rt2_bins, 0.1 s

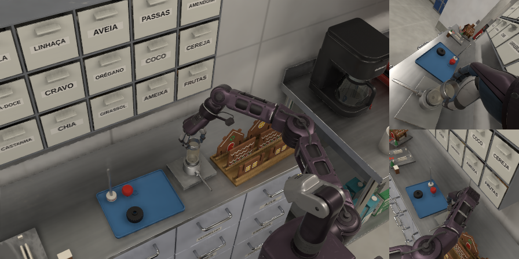R 597 -65 158, 0 0 -100, 15 99 0, 40, tips 12 10 105, 20 63 106, 5 62 106, -8 34 55, -18 33 50. Base. Camera -207 556 1322, 54 -42 -73, -56 -83 6

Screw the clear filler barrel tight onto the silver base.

0 128 128 128 128 128 98 183 129 138 125 128 124 127 128 124 126 128 128 127 128 128 127 128 128 128
